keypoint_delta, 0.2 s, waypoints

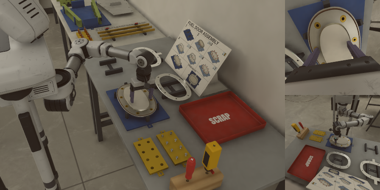R 1 869 1076, -7 100 -3, -91 -8 -40, 90. Base. Camera 1788, 1 62 79, 100 -1 0

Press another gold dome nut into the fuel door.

R473493488526488513525513512 B500500500
